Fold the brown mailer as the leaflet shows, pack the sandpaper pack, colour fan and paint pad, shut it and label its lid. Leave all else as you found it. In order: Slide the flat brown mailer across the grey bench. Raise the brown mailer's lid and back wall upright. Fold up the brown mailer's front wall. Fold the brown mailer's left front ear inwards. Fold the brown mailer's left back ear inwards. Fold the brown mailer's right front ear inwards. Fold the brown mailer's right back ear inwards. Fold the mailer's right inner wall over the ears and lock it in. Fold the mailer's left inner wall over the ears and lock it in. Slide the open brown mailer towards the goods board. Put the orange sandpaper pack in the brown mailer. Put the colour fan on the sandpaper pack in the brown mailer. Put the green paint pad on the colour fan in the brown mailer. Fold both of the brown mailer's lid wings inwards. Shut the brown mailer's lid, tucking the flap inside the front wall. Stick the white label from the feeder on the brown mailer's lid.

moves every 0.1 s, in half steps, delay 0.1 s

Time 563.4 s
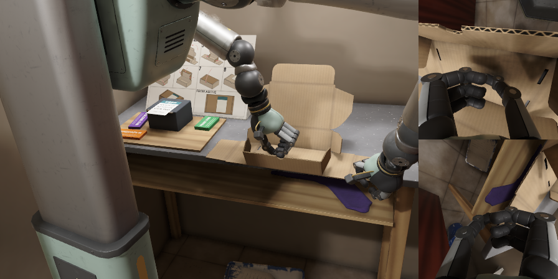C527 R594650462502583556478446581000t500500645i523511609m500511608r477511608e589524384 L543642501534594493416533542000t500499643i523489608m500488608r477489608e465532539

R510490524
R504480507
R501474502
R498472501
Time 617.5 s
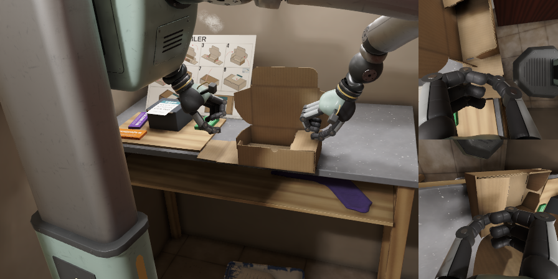C527 R566627498458587527417451527000t500502644i523511609m500511608r477511608e594528414 L500620511551586495442530424000t500501645i523489608m500488609r477489608e409529562

L521494494529520494500t500499500
L521494494529520494500
L521494494527522495500
L521494494528522497500
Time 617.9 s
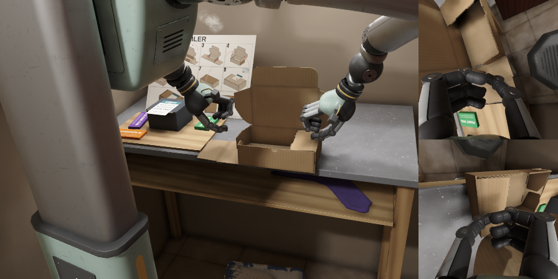C527 R566627498458587527417451527000t500502644i523511609m500511608r477511608e594528414 L505619510555583506433548443000t500500645i523489608m500488608r477489608e418528561

L522494495529520494500
L522496495529520494500
L520496494529520494500e536492495
L522494495529522494500
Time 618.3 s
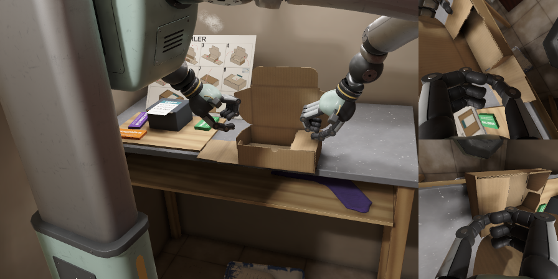C527 R566627498458587527417451527000t500502644i523511609m500511608r477511608e594528414 L509618509560579514428560465000t500500645i523489608m500489608r477489608e424529560

L525494496527524495500
Rt500469509 L529498494524524494500e527494495
L534498496520528494500e515500495
L537500497512530494500e502500499
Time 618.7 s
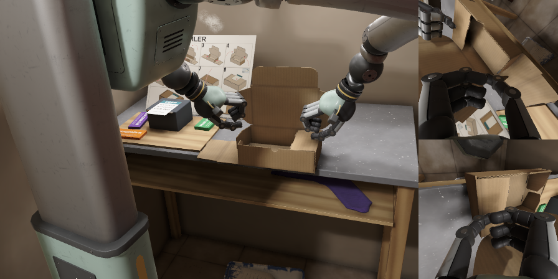C527 R566627498458587527417451527000t500502643i523511609m500511608r477511608e594528414 L515617508566573518427568491000t500500645i523489608m500489608r477489608e432526559

L539502498508532494500e496504500
L544504498504536494500e489508501
Rt500469510 L548504498498536496500e486508503
L547504501494534496500e487512500
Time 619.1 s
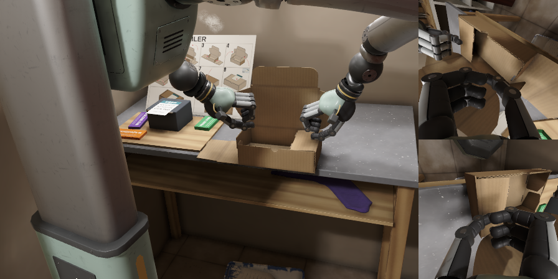C527 R566627498458587527417451527000t500501643i523511609m500511608r477511608e594528414 L524617507572569507431571514000t500500645i523489608m500489608r477489608e432527559

L545506500494534496500e493510499
Rt500469510 L545506500495534498500e508500498
L540504500495530498500
Rt500469510 L525502501497518499500
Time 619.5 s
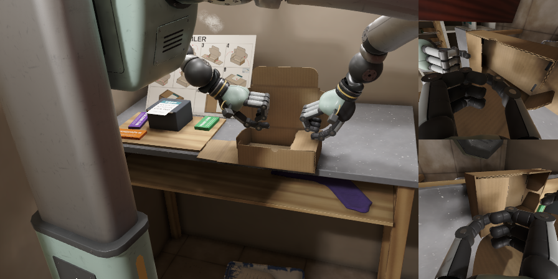C527 R566627498458587527417451527000t500501644i523511609m500511608r477511608e594528414 L534618506573567485438573529000t500500645i523489608m500489608r477489608e431529559

hold
hold
Rt500468510
hold
